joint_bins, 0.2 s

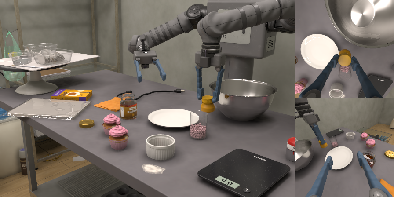R joints 45 52 -49 112 -118 43 -19, 607 -112 153, 55 72 -43, 79 -61 0, 86. L joints 106 26 -116 79 -98 89 -158, 612 155 120, 0 0 -100, -1 100 0, 42. Camera 1610 691 463, -74 -61 -30, -63 77 0

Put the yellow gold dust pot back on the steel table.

144 114 124 104 100 147 147 177 124 139 124 111 129 127 111 53
